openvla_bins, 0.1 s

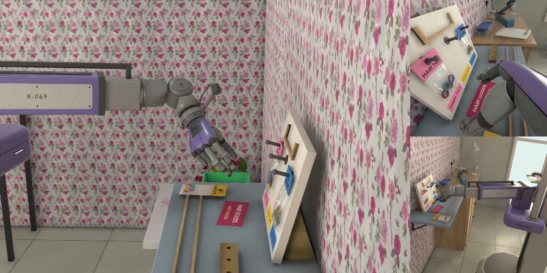R 64 62 1335, 67 72 17, -12 34 -93, 82, tips 15 -1 122, 24 96 122, 7 96 123, -9 31 78, -18 32 70. Base. Camera 552, 0 -96 -28

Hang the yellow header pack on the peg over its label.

122 129 135 129 125 142 226 128 128 128 128 128 128 128 128 128 128 128 128 128 128 128 128 128 128
